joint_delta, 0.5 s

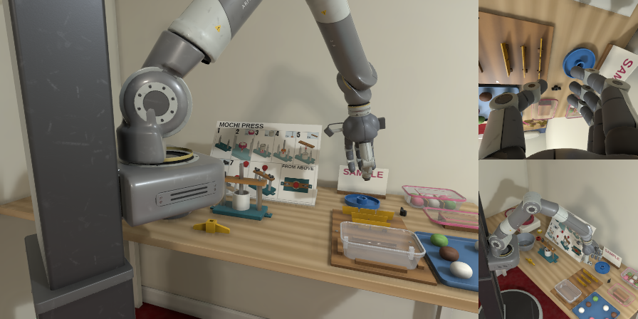R joints 26 32 21 103 -29 37 -43, 671 -108 151, 27 -4 -96, 75 63 19, 40, tips 0 -32 175, 30 30 178, 0 31 178, -30 30 178. Torso joints 780. Base. Camera -159 -506 355, 62 75 -21, 77 -64 1

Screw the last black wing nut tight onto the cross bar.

R495500498500499500504501t500500500i500499500m500501500r500500500 B510500484
